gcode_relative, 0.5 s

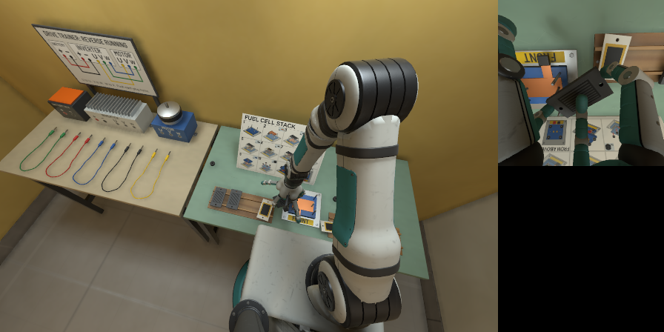R 386 132 107, 0 1 -100, 82 58 0, 147, tips 0 -119 127, 55 -16 148, 69 95 129, 6 -7 134, -56 -16 147. Base. Camera 8 205 963, 50 13 -86, 25 -97 0

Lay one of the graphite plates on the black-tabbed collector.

G91 G1 X18.1 Y-81.3 Z-0.1 A0.0 B0.1 C-25.2 S147.3
